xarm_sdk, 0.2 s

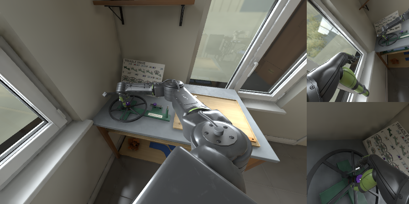R 634 -345 83, -1 -2 -100, 88 -47 0, 51, tips 14 13 124, 23 79 126, 6 79 125, -10 40 66, -22 39 59. L 207 271 499, 23 -11 -97, -87 43 -26, 96, tips 15 12 123, 21 -106 124, 4 -106 125, -13 -107 122, -28 -104 102. Base. Head -48 42. Camera 78 -61 618, 50 -55 -67, -74 -67 0
right.set_servo_cartesian([634.4, -344.8, 83.4, 180.0, 1.3, 62.1])
right.set_gripper_position(455)
right.move_thumb(14.2, 12.7, 124.4)
right.move_index(23.3, 78.9, 125.6)
right.move_middle(6.0, 79.4, 125.1)
right.move_ring(-9.8, 40.4, 66.4)
right.move_little(-21.6, 39.3, 59.1)
left.set_servo_cartesian([206.9, 271.5, 499.1, -165.0, 0.4, -116.3])
left.set_gripper_position(850)
left.move_thumb(15.1, 12.0, 123.1)
left.move_index(21.1, -105.7, 124.2)
left.move_middle(4.0, -106.2, 125.3)
left.move_ring(-12.6, -106.9, 121.5)
left.move_little(-28.2, -104.4, 102.2)
base.move(0.0, 0.0, 0.0)
head.move(-47.9, 42.0)

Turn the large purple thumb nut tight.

right.set_servo_cartesian([617.1, -331.1, 83.3, 179.8, 1.4, 62.0])
right.set_gripper_position(438)
right.move_thumb(15.2, 14.7, 124.4)
right.move_index(23.2, 79.1, 125.6)
right.move_middle(5.9, 79.5, 125.1)
right.move_ring(-9.8, 41.0, 66.0)
right.move_little(-21.0, 39.1, 58.3)
left.set_servo_cartesian([207.1, 271.7, 499.0, -165.0, 0.5, -116.3])
